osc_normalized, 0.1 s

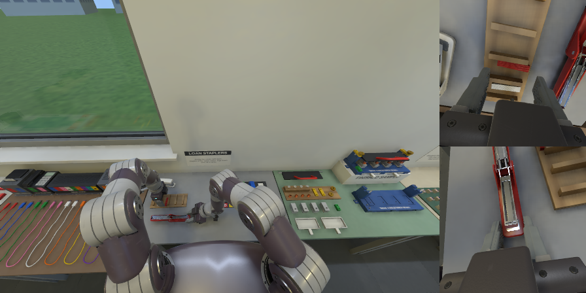R 338 166 19, 1 73 -68, 100 0 1, 33. L 435 325 57, 1 0 -100, -100 -2 -1, 68. Base. Camera 24 0 894, 71 -2 -70, -3 -100 0

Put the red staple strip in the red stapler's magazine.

[0.000, 0.000, 0.000, 0.000, 0.000, 0.000, 1.00, 0.000, 0.000, 0.000, 0.000, 0.000, 0.000, -0.44, 0.000, 0.000, 0.000]
